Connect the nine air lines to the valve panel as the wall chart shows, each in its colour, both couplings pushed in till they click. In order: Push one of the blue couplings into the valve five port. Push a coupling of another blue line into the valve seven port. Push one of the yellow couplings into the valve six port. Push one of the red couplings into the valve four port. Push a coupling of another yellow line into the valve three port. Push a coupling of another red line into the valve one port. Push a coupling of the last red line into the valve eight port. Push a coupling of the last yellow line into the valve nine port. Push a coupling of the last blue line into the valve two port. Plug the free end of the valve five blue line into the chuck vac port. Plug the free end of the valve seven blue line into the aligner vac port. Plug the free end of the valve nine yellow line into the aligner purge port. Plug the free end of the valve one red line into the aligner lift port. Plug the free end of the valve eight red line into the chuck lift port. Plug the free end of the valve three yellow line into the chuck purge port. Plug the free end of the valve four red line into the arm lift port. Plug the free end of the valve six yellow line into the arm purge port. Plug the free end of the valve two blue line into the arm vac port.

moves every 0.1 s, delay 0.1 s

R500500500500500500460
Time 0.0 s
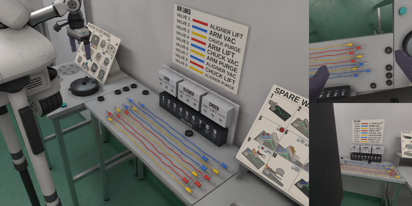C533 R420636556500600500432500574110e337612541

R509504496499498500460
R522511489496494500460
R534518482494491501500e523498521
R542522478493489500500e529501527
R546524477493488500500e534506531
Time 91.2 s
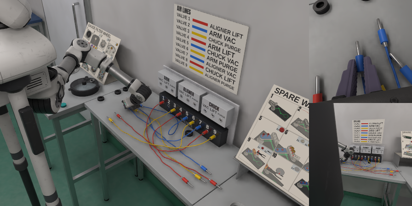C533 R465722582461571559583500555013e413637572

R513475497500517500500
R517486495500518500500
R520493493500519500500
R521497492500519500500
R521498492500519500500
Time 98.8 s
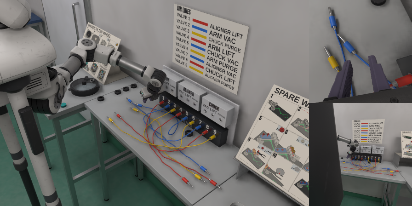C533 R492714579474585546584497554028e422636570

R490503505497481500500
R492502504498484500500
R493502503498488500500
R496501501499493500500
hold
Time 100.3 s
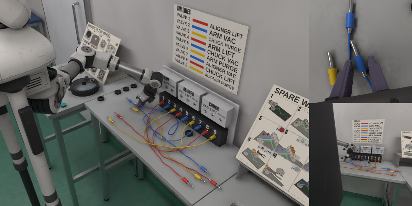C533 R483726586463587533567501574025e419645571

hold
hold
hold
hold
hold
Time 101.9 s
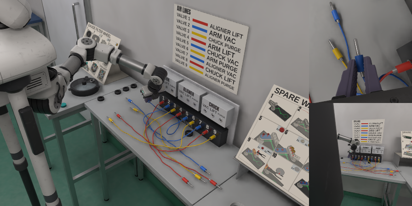C533 R495709572478586545590500543013e423634569

R526490471499519500500
R526490470500519499500
R526490470500520499500
R526490470500520500500
R527490470500520500500
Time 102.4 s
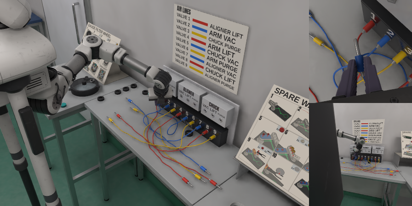C533 R510703554498587550600500504013e433629564

R526490469500520500500
R526490469499519500500
R526490469499519499500
R526491470500520499500
R526490469500520499500
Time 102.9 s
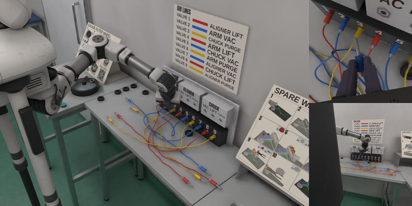C533 R523698537516587547595500468013e441627559

R526490468500520500500
R526490468500519500500
R526490469500519500500
R526490469499520500500
R526490469499520499500
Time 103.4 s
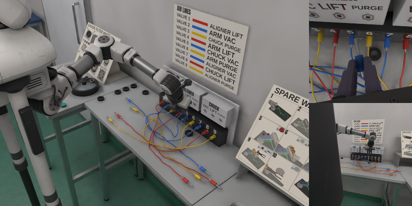C533 R537693520531587539577501436013e449626554

R527493477500516499500
R527496485500512500500
R517499493500507500500
R506500498
hold
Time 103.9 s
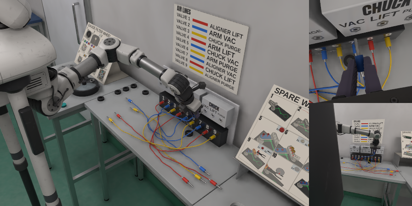C533 R548690511539587531561500421013e454627550

hold
hold
R501500500500501500500
R503499500500502500500
R506499504
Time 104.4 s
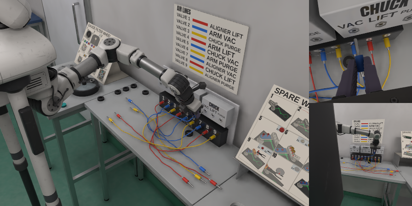C533 R548690511540586530560500420013e454627550

R509500507
R511501509
R512500509
R512500510
R512501509
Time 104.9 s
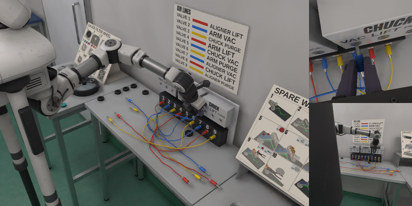C533 R553690515540587530559500420013e455628549

R513501510
R513501510
R511501509
hold
hold
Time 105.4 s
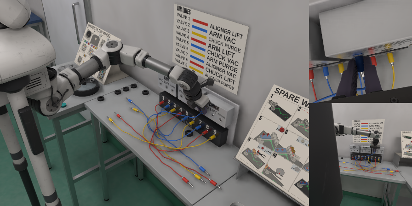C533 R557690517539587529559500420013e457630548

R502501501
R500501499
R499501499
hold
hold
R499501499500500500514
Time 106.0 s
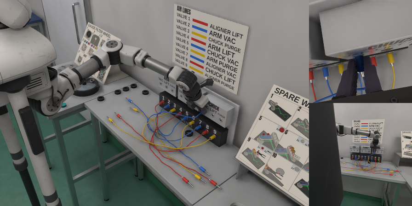C533 R557690517540586530559500420013e457629548

R499501499500500500510
hold
hold
hold
hold
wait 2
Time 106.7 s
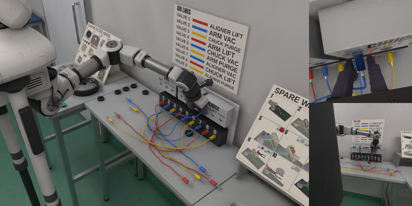C533 R557690517540586530559500420023e456629549

R494486496500499500500
R486473495500497500500
R474474507500491500500
R464484523500485500500
R461494534500483500500
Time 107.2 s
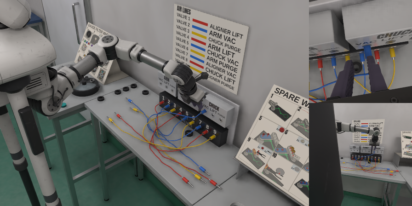C533 R549682519538586533566500425023e453624550

R461499539500482500500
R461502541500481501500
R461502541500481501500
R461503540500481500500
R460502540500481500500
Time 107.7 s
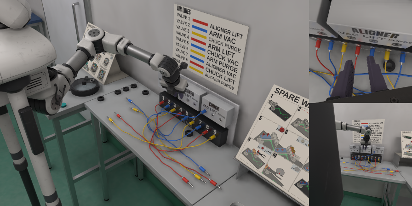C533 R529681540525586544587500451023e437620559

R460502540500481501500
R461502540500481501500
R461502539500481501500
R460502539500482500500
R461503538500482500500
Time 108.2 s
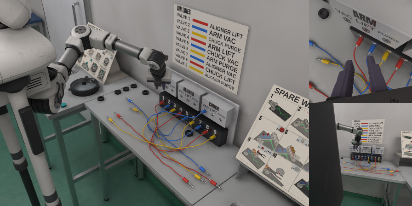C533 R508682562508587549599500484023e421618565

R462505537500481500500
R464509534500481501500
R466513531500481501500
R469518527500482500500
R471523524500482500500
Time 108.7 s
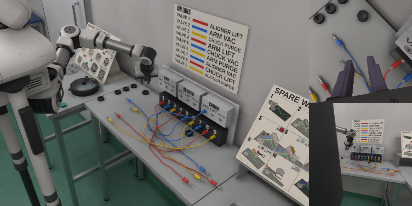C533 R488688582490587549598500521023e406620569

R474528520500481500500
R476532517500481500500
R479538514500482501500
R481541511500482501500
R486538506501485500500
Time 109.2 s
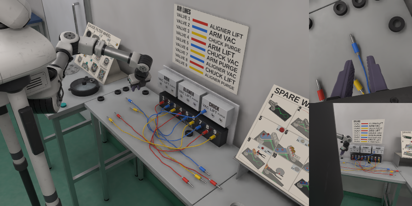C533 R477704590475587543586500550023e403628571

R490530503501489500500
R495517501500494500500
hold
R500500500
R500500500500500500500
R499501502500500500497
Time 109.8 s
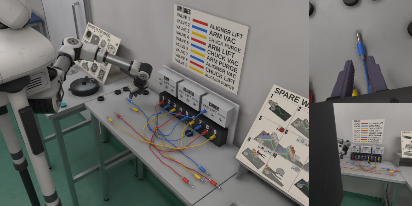C533 R473715592469587539578500562023e405635573

R495505508
R490510514
R489513515
R492513511
R496513505
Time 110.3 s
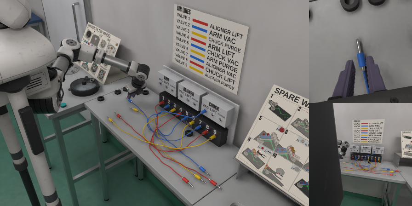C533 R469720598469587539578500562020e402638573

R499514501
R500514500
R500513501
R500508500
hold
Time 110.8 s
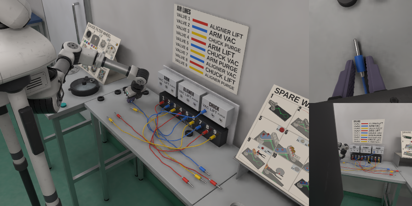C533 R469726598469587539578500562020e402641574

R500501500500500500480
R500501500
hold
hold
hold
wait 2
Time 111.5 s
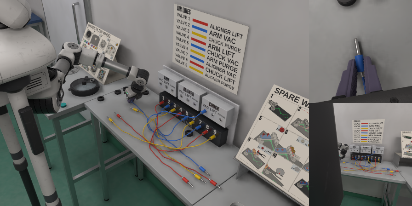C533 R469726598469586539578500562013e403641574

hold
R500484499500504500500
R503468498500508500500
R510463492500513500500
R517470485500517500500
R522479480500519500500
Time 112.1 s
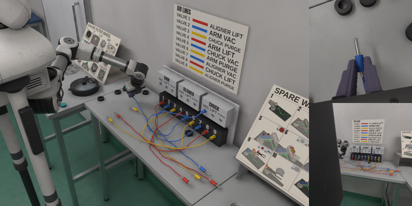C533 R472714596475587544587500550013e400635573

R523486478500519500500
R524489477500519500500
R524489477500519500500
R525489476499519500500
R524489476499519500500
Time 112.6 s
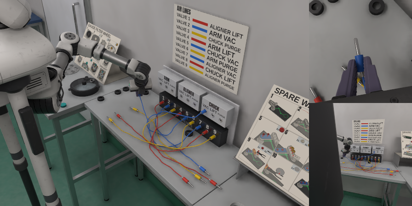C533 R485706582493587550599500513013e404628571

R524489476500520500500
R525489476500520499500
R524489476500519499500
R524490476500519500500
R524490475500520500500
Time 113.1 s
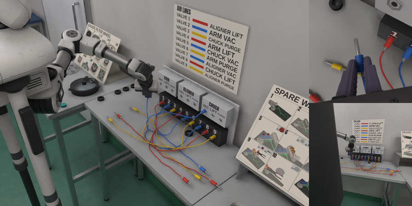C533 R496701570510586549598500481013e407625570

R524489475500520500500
R524489475500519500500
R524489475500519500500
R524490475499519500500
R524490474499520500500
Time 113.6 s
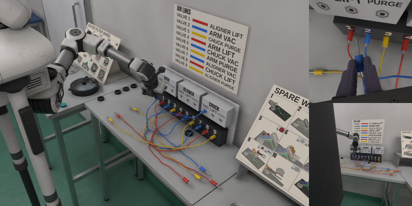C533 R509695556526586543585500447013e413623569

R524489474500520500500
R524490476500519500500
R526493482500516499500
R525496488500512499500
R516498495500507500500
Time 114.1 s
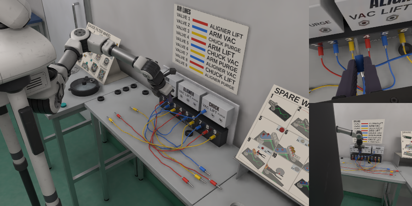C533 R522691544539586532563500423013e419623567

R506500498
hold
hold
R501500501
R502500502
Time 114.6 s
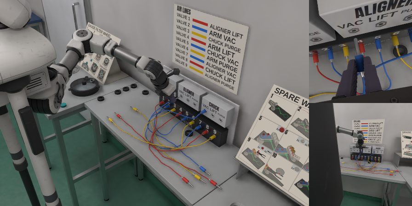C533 R525690543540587530560500420013e421624567

R506500504
R509500507
R511500509
R511500509
R511500509
